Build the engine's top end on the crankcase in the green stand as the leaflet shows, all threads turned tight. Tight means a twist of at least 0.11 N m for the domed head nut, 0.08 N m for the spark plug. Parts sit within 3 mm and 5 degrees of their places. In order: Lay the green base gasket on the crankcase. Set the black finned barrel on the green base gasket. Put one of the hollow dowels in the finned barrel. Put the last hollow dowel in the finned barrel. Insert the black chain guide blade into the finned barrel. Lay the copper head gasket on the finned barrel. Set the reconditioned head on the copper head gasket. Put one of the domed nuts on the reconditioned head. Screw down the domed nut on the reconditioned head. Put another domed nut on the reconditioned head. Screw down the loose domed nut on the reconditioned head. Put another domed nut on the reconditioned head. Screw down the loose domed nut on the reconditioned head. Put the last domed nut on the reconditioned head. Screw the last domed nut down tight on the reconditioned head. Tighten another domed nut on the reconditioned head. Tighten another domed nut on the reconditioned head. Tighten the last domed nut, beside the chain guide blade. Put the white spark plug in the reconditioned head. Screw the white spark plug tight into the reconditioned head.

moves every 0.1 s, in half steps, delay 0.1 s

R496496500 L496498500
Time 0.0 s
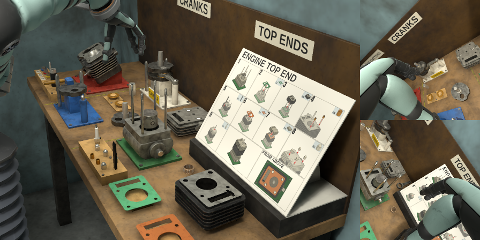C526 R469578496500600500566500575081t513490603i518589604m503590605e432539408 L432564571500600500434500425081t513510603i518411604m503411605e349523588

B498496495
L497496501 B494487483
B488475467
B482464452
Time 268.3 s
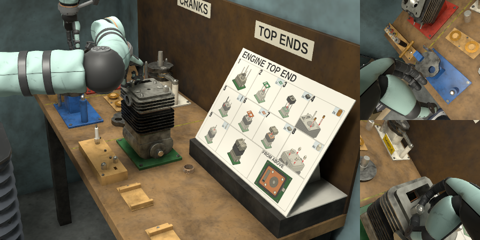C526 R469620553500600498557502582010t515523590i516553592m506537555e462575460 L419606601519591462542458419032t513484605i520439605m505438605e352541623

R500496500503390502500i499502500m500499504
R500498500503390502500t500503500i499497500m500499508
R497498501502392501500t500505500i499495500
R494496501502390501500i500495500
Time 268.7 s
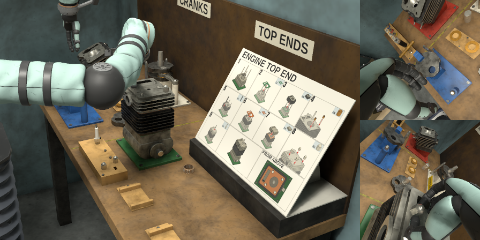C526 R469620553500600498477501597010t515523590i515555592m506536558e462583461 L419606601519591462542458419032t513484605i520439605m505438605e352541623

R494496501502390501500i500500499
R496496500502406501500t500502500
R497496498500484500500t500499500
R499496494498566496500t500500499i501495499m500500499
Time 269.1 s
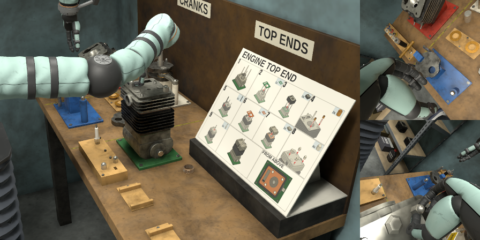C526 R469620554499600500415499552005t515527590i515553592m506536562e458584480 L419606602519591462542458419032t513484605i520439605m505438605e352541623

R501496491498602496500t500505497i501491497m500500498
R501498491501610498500t501508496i502490496m500500497
R502498494501610498500m500500497
R500498496501610498500i502490496m500500497
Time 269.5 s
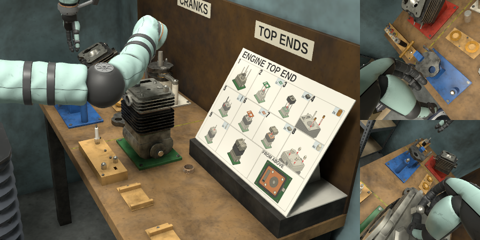C526 R469620554500600498463502593003t514528589i515551591m506536561e462584464 L419606601519591462542458419032t513484605i520439605m505438605e351541623

R499498494503610499500m500500497
R499498494503610499500t501507497i501491496
R499498494501610498500m500500497
R499498494501610498500
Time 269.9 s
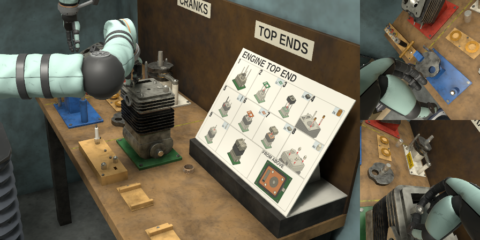C526 R469620553500600499544502590003t515528589i516550591m506536557e463575458 L419606602519591462542458419032t513484605i520439605m505438605e352541623

R498498496501610498500
R498496496499610497500m500501498
R498496496499610497500
R499496497499604497500
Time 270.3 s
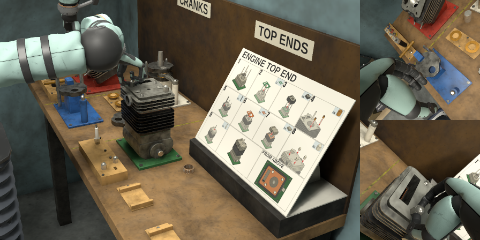C526 R469620552499600499596501528003t515527590i515550591m506537554e460565473 L419606602519591462542458419032t513484605i520439605m505438605e352541623

R499496497499564497500
R501496498499522497500
hold
R502496497
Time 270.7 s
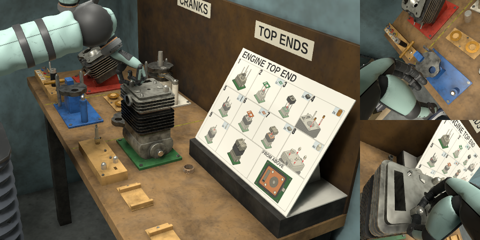C526 R468620552500600499598500479004t514527590i515549591m506537553e454558485 L418606602519591462542458419032t513484605i520439605m505438605e352541623

Rt501506498i501495497
Rt500502499i500498499
R501498498502494501500t500499500i500501500
R501500498502454501500t500499500i500502500
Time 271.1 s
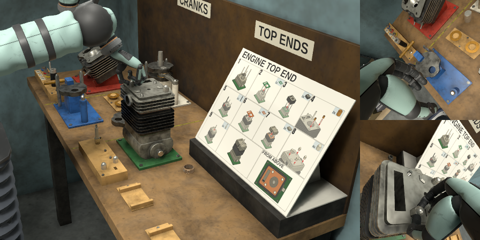C526 R468620553500600499598500480004t514526590i515549592m506537553e454558485 L419606602519591462542458419032t513484605i520439605m505438605e352541623

R504500498500412500500t500498500i500502500
R505498496500396500500t500497500i500502500
R502496497502392501500t499496500i499503500
R501496498502390501500t499497500
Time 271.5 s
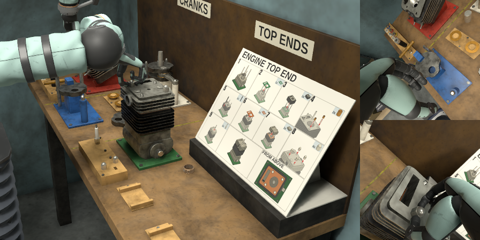C526 R469620553499600499591501542009t514523590i515552592m506537553e460566472 L419606602519591462542458419032t513484605i520439605m505438605e352541623

R500498500502390501500t500499500i500503500m500500502e508540434
R499498502502390501500t501501500m500500505
R499496502502390501500i500502500
R500496500502390501500m500500505
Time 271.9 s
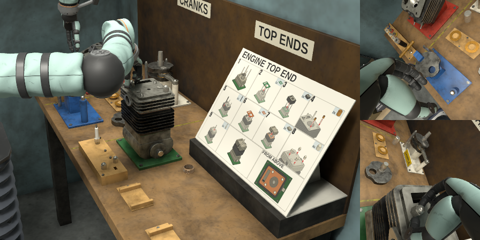C526 R469620553500600498529502596012t514522590i515555592m506537557e462575458 L419606601519591462542458419032t513484605i520439605m505438605e352541623

R499496502503390502500t500502501i500497500m499499505
R497498501502390501500t500505501i500495500
R494498501502390501500i500495500m500500502
R493496500502390501500t500504500i500500499
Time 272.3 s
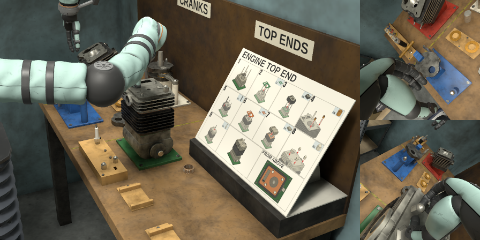C526 R469620553500600499449501586007t514525591i515553592m505536562e462583464 L419606601519591462542458419032t513484605i520439605m505438605e352541623

R494496498503406499500i500501499
R497496498501484498500
R499496497498566499500t500499499i501495499
R501496491498602499500t501504497i501492498m500500497
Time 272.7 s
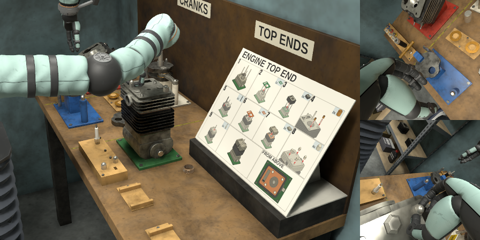C526 R469620554500600500422500563006t514527591i515554591m505537562e458583478 L419606602519591462542458419032t513484605i520439605m505438605e352541623

R501498491501610498500t502507496i502490496
R502498494501612498500t501507496
R500498496500612500500t501507497i502491496m500500497
R499498494502610501500
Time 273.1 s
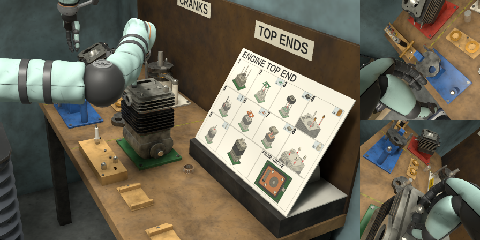C526 R469620553500600499494501600003t515528589i516550591m506537559e462581460 L418606601519591462542458419032t513484605i520439605m505438605e352541623

R499498494503608499500m500500497
R498498496501610498500m500500497
R498496496501610498500
R498496496501610498500
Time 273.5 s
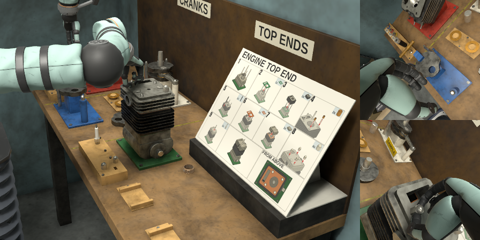C526 R469620553499600499570501571003t514527590i516550591m506537555e462571460 L419606601519591462542458419032t513484605i520439605m505438605e352541623

R497496498501610498500m500501498
R497496498499610497500e465446601
R498496499498596499500t501506498i500494497m500500499
R500496500498518499500t501502499i500498499m500499501
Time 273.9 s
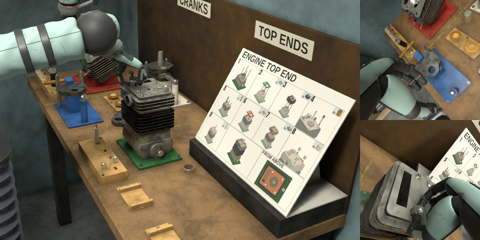C526 R468620552499600500600501498004t514527590i516549591m506538553e457560478 L419606601519591462542458419032t513484605i520439605m505438605e352541623

R503496499500436500500t501500500i500501500
R504498498502398501500t501499500i501501500
R503498495503390499500t500498500i500502500
R502498497501390498500t499497500i500503500
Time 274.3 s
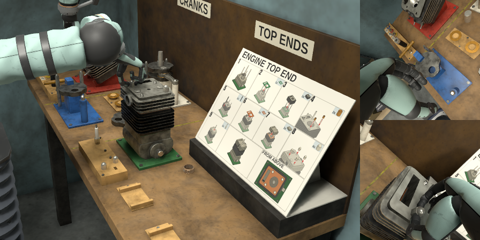C526 R469620553499600499590501543006t515525590i516550592m506537554e460564472 L419606602519591462542458419032t513484605i520439605m505438605e352541623

R500498500500390500500t499496500i500504499
R499498502502390501500t500498500i500503500
R499496502502390501500t500500499i500502500m500500501
R499496502502390501500t500501500i499502501m500500504
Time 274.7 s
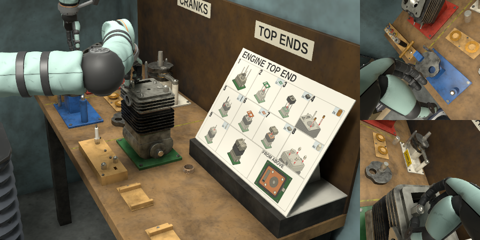C526 R469620553500600498529502596011t514522590i516554591m506537554e463574458 L419606602519591462542458419032t513484605i520439605m505438605e352541623

R499496502503390502500t501503500i499498500m500500508
R497496501502392501500t501504500i499495500
R494496501502390501500t501505500
R493498500502390501500i499500500
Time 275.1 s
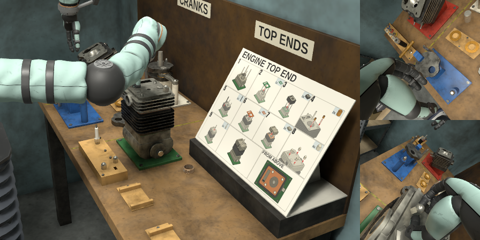C526 R469620554500600499449501586007t515525590i515553592m506536562e462582464 L419606601519591462542458419032t513484605i520439605m505438605e352541623

R494496498503406499500
R498496496501484498500t500502500e492512523
R500498496497566498500t500500499i501496498m500500499
R502498494498602499500t500504497i501492497m500500497
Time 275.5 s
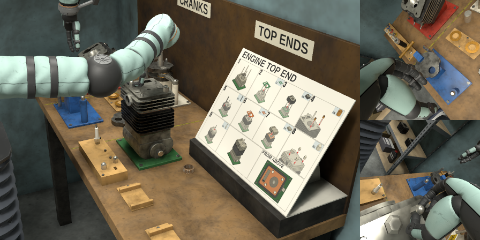C526 R469620554500600500423500563005t515527591i515553592m506537563e458584478 L419606602519591462542458419032t513484605i520439605m505438605e352541623

R500496493501608498500t501507496i502490496
R502496494501610498500m500500497
R500496496500610500500i502491496m500500497
R499496494500610500500t500507497
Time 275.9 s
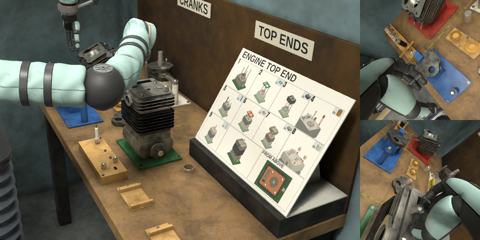C526 R469620553500600499494501600003t515528589i516551591m506537559e462583460 L419606602519591462542458419032t513484605i520439605m505438605e352541623

R499498494503610499500m500500497
R496498495501610498500
R498496496501610498500m500500497
R498496496501610498500
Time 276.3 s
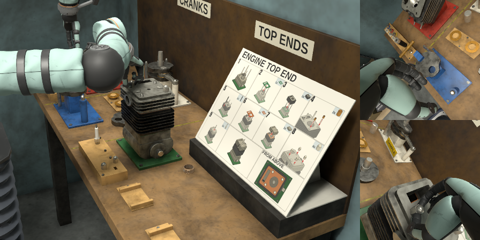C526 R469620553499600499570501572003t515528590i516550591m506537556e462573460 L419606601519591462542458419032t513484605i520439605m505438605e352541623

R498496496499612497500
R497496498498610499500m500501498
R498496499499602497500e459444595
R501494498499564497500
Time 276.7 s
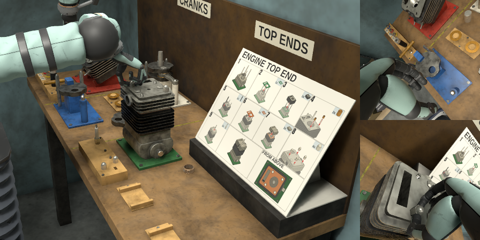C526 R468620552499600500600501497004t514527590i516550591m506537553e458563477 L419606602519591462542458419032t513484605i520439605m505438605e352541623

R501494498
R502496497498504499500
R502496497t503508496
hold
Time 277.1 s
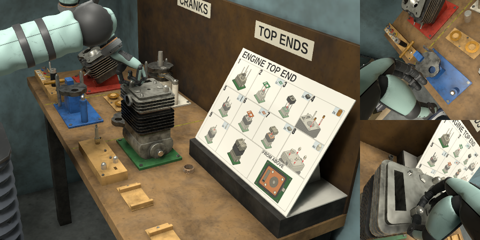C526 R468620552500600500598500479004t514527590i516549591m506538552e454558485 L419606602519591462542458419032t513484605i520439605m505438605e352541623

Rt502507497i500494497
Rt500502499i500498499
R503496499500494500500t499499500i500501500
R504498498500454500500t499499500
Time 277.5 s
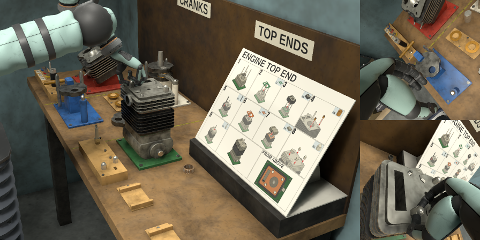C526 R468620553500600500598500479005t514526590i515549591m506538552e454558485 L419606602519591462542458419032t513484605i520439605m505438605e352541623

R502498497500412500500t500498500i500503500
R503498495502394501500t500497500i500503500
R503498495502392501500t500495500i500506500m500500502
R501496498501390498500i499505500m500499505
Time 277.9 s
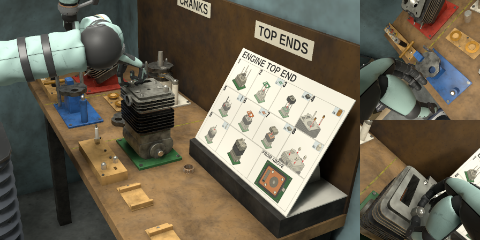C526 R469620553499600499591501542009t514523590i516553591m506538553e460566472 L419606602519591462542458419032t513484605i520439605m505438605e352541623

R500496500501390498500t501499500m500498506
R499498502502390501500m500499506
R499498502502390501500m500500505
R500496500502390501500t500501500
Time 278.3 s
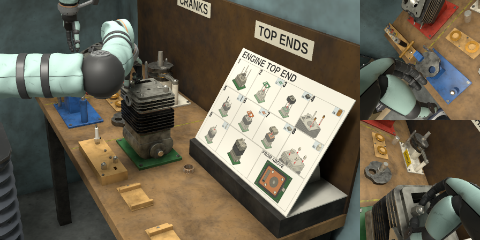C526 R469620553500600499530501596013t514521590i515557592m506536559e463576458 L419606602519591462542458419032t513484605i520439605m505438605e352541623

R500496500502390501500t500503500i500497500
R497496501502390501500t500505500i500495500
R496498502502390501500i500495500
R494496501502390501500i500495500
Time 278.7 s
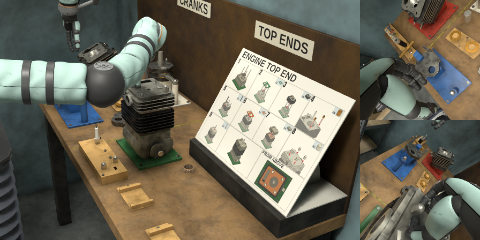C526 R469620553500600499449501586008t514524590i515554592m506536562e462583464 L419606601519591462542458419032t513484605i520439605m505438605e352541623

R493496500501406498500t500502500i500501500
R497496498501484498500t500502500
R499496494498566499500t500502500i500501499
R502498489498602499500t501500499i501496499
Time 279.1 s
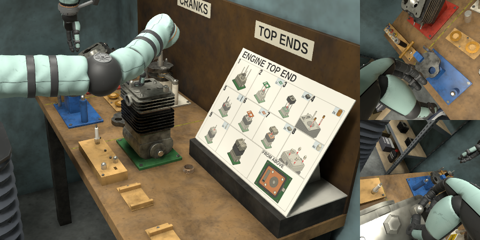C526 R469620555500600500423500564006t514527591i515554592m506536562e458583478 L419606602519591462542458420032t513484605i520439605m505438605e352541623

R501498491501610498500t501505497i501491497m500500498
R499496494501610498500t501509495i502488494m500500497
R499496497503610499500t501509496i502488494
R499498497503610499500t501509496i502488494m500500497
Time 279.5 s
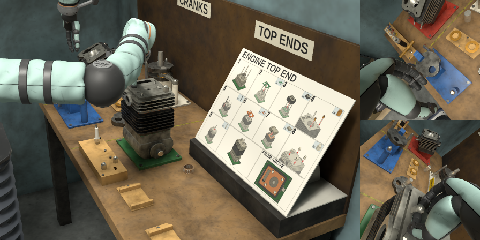C526 R469620553501600498494502600003t515528589i515551591m506536560e462581460 L419606601519591462542458419032t513484605i520439605m505438605e352541623

R499498494502610501500t501510495
R499498494502610501500m500500497
R498498496501610498500
R499496497501610498500m500500497
